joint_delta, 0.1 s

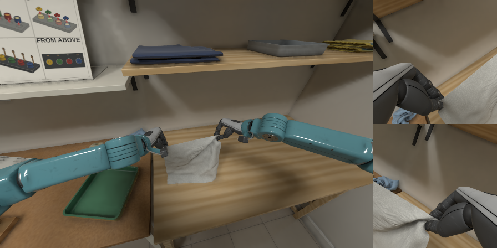R joints 61 71 -63 122 49 -41 57, 508 -235 245, 19 35 -92, 96 13 25, 0, tips 17 43 125, 22 51 126, 7 46 124. L joints 77 30 -82 117 25 -70 89, 507 -4 245, 19 -35 -92, -96 12 -25, 0, tips 12 -41 124, 21 -46 124, 4 -47 125. Torso joints 324. Base. Head -12 38. Camera 147 -18 632, 77 -16 -62, -21 -98 0

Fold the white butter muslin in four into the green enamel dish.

R506497501502503488498501t501530485i496477489m498493495 L498502502501500504502500t507470485i497517491m501510494 E499500
